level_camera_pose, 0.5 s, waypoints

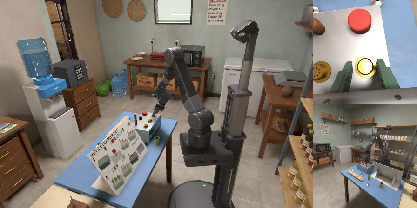R -50 856 1435, -46 87 20, 40 0 92, 42. Base. Camera 998, -2 47 88, 100 4 0
R488714609454587520540500592042 B500500500

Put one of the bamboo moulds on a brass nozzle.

R492707591454588510521500598059
